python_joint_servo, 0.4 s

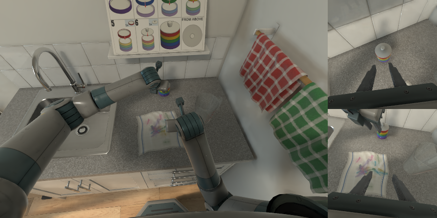R joints 7 -1 -27 136 -13 -112 19, 503 -104 1033, 54 0 -84, 0 -100 0, 70. L joints 60 13 -74 86 33 -74 53, 748 -34 1019, 53 -16 -83, -29 -96 0, 44. Torso joints 916. Base. Head -5 52. Camera 144 -6 1633, 60 -5 -80, -9 -100 0
right.servo_j([0.114, -0.014, -0.475, 2.376, -0.234, -1.949, 0.337])
right.gripper.move(0.070)
left.servo_j([1.047, 0.232, -1.295, 1.504, 0.583, -1.287, 0.924])
left.gripper.move(0.044)
torso.move(0.916)
base.move(0.000, 0.000, 0.000)
head.move(-0.088, 0.909)

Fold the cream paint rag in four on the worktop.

right.servo_j([0.124, -0.015, -0.464, 2.349, -0.221, -1.938, 0.336])
left.servo_j([1.049, 0.222, -1.294, 1.462, 0.593, -1.264, 0.905])
base.move(-0.064, 0.000, 0.001)
